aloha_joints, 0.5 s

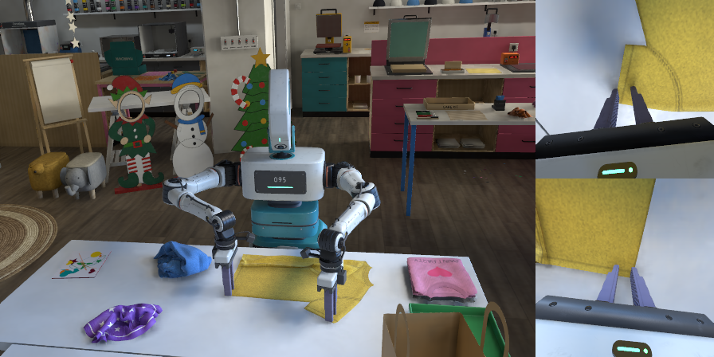R joints 97 27 -98 82 97 -86 -35, 523 -130 774, 0 0 -100, 100 0 0, 25. L joints 98 19 -108 45 106 -85 -79, 625 220 775, -1 0 -100, -97 23 1, 26. Torso joints 195. Base. Camera 1930 280 1725, -92 -17 -35, -17 99 -4
[1.710, 0.331, -1.884, 0.788, 1.853, -1.486, -1.378, 0.20, 1.690, 0.465, -1.710, 1.428, 1.691, -1.504, -0.617, 0.20, 0.195, 0.000, 0.000, 0.000]

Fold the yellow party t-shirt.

[1.708, 0.346, -1.885, 0.814, 1.851, -1.483, -1.367, 0.11, 1.689, 0.472, -1.712, 1.450, 1.686, -1.499, -0.602, 0.11, 0.194, 0.000, 0.000, 0.000]
